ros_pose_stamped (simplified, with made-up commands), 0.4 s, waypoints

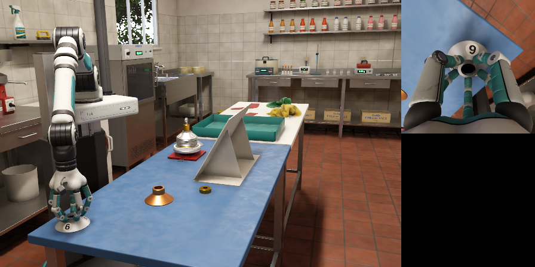R 561 -373 38, 0 0 -100, -100 2 0, 40, tips 0 -28 146, 27 -9 146, 17 23 146, -16 23 146, -27 -9 146. Base. Camera 1572 -865 543, -66 71 -24, 73 68 -2
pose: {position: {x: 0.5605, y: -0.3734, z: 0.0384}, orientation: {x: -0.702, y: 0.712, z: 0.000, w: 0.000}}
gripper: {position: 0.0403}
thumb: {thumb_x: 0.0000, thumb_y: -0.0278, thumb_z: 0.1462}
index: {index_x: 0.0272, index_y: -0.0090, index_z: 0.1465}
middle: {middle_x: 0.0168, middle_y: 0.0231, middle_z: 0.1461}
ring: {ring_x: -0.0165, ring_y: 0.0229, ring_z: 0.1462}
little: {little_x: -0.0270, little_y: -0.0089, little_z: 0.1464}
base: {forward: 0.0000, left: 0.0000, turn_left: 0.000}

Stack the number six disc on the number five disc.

pose: {position: {x: 0.5475, y: -0.3445, z: 0.0884}, orientation: {x: -0.709, y: 0.703, z: -0.056, w: 0.012}}
gripper: {position: 0.0253}
thumb: {thumb_x: 0.0000, thumb_y: -0.0253, thumb_z: 0.1451}
index: {index_x: 0.0218, index_y: -0.0069, index_z: 0.1446}
middle: {middle_x: 0.0139, middle_y: 0.0185, middle_z: 0.1443}
ring: {ring_x: -0.0138, ring_y: 0.0185, ring_z: 0.1445}
little: {little_x: -0.0215, little_y: -0.0065, little_z: 0.1445}
base: {forward: -0.0004, left: -0.0005, turn_left: 0.000}
